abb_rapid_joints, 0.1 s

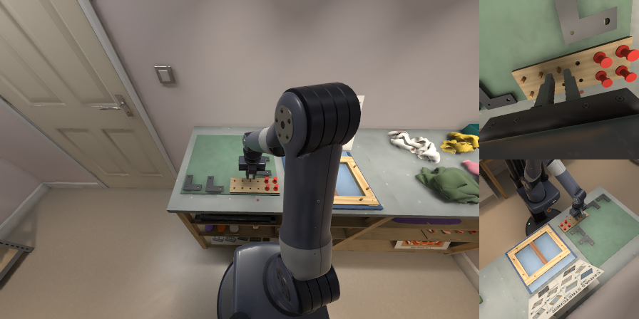R joints -16 33 99 0 48 16, 448 113 64, 0 0 -100, 1 -100 0, 19. Torso joints 519. Base. Camera 19 156 682, 65 1 -76, 2 -100 0
MoveAbsJ [-16.3,33.0,99.2,-0.3,47.5,16.2], vmax, fine, tool0;
g_MoveTo 18.7;
Set_torso [519.3];
Set_base [0.0,0.0,0.0];

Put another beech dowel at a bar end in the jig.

MoveAbsJ [-16.4,33.4,99.2,0.1,47.1,15.9], vmax, fine, tool0;
Set_base [0.1,0.1,0.0];
